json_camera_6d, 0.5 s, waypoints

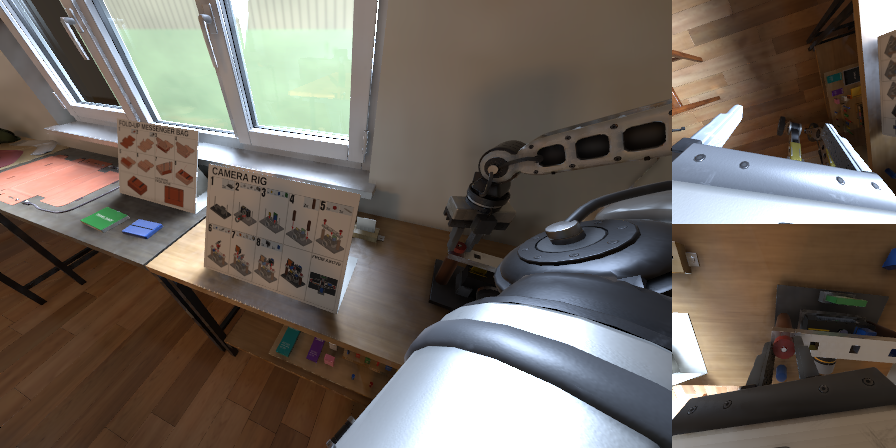R 290 49 523, 0 75 66, 99 7 -8, 27. L -442 149 136, -9 67 74, 77 -43 48, 110. Base. Head -40 41. Camera 538, 0 -75 -66
{"right": {"position": [0.290, 0.049, 0.523], "rotation": [0.105, -0.660, 0.744, 0.994, 0.068, -0.080], "gripper": 0.027}, "left": {"position": [-0.442, 0.149, 0.136], "rotation": [-0.636, -0.610, 0.472, 0.766, -0.426, 0.482], "gripper": 0.110}, "base": [0.000, 0.000, 0.000], "head": [-0.700, 0.720]}

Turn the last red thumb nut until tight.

{"right": {"position": [0.290, 0.049, 0.522], "rotation": [0.937, -0.235, 0.260, 0.351, 0.617, -0.705], "gripper": 0.025}, "left": {"position": [-0.442, 0.149, 0.135], "rotation": [-0.636, -0.610, 0.472, 0.766, -0.426, 0.482], "gripper": 0.110}, "base": [0.000, 0.000, 0.000], "head": [-0.700, 0.720]}
